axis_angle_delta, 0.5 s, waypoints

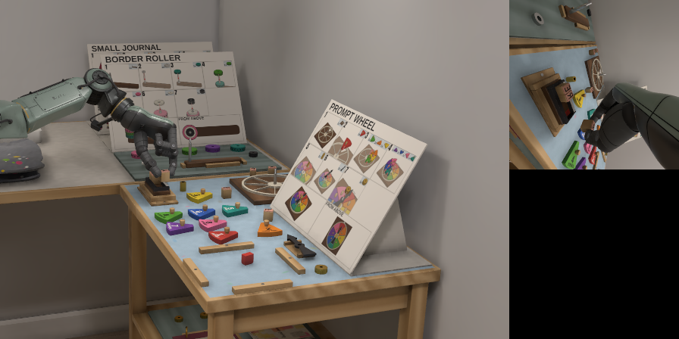R 558 124 88, 15 -64 -75, 98 22 1, 7, tips 19 38 148, 21 73 150, 9 54 76, -13 52 68. Base. Camera 226 -1812 690, 26 92 -29, 96 -27 4

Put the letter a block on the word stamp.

position: -0.7 5.8 -1.6; rotation: 0.04 0.06 -1.00 6.4; gripper: 0.0; thumb: 0.2 1.8 -0.5; index: 0.3 -1.7 -0.6; middle: 0.0 -0.1 0.0; ring: 0.0 0.0 0.0
base: -0.1 0.0 0.0
